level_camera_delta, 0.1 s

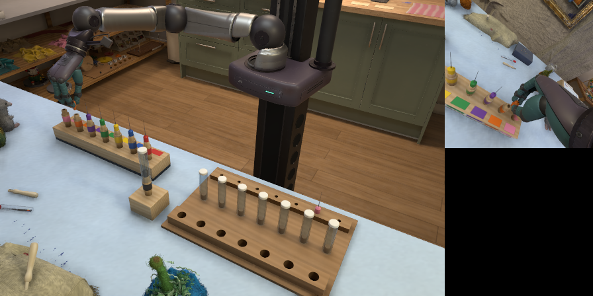R -433 520 948, -1 100 -5, -51 -5 -86, 5, tips 16 34 124, 24 54 125, 7 54 125, -11 43 56, -22 41 51. Base. Camera 666, 1 58 81, 100 -1 0

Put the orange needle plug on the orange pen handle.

R500501500500500500495t501512496i498493497m499494497r500500500l501499500 B500500500
